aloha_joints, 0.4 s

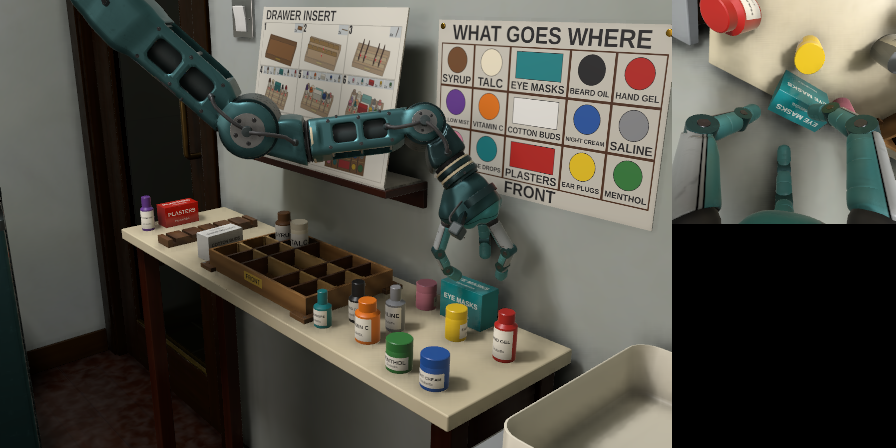R joints 26 39 58 -25 -61 -118, 613 -280 924, 28 6 -96, -22 98 0, 64, tips 0 -40 152, 35 20 153, -35 20 153. Torso joints 760. Base. Camera -54 -1131 1335, 41 86 -31, 90 -44 -1
[0.461, 0.678, 1.008, -0.429, -1.059, -2.052, 0.43, 0.000, -0.040, 0.152, 0.035, 0.020, 0.153, -0.035, 0.020, 0.153, 0.760, 0.000, 0.000, 0.000]

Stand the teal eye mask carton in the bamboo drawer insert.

[0.468, 0.676, 0.943, -0.422, -0.993, -2.047, 0.43, 0.000, -0.039, 0.152, 0.035, 0.020, 0.152, -0.035, 0.020, 0.153, 0.760, 0.000, 0.000, 0.000]
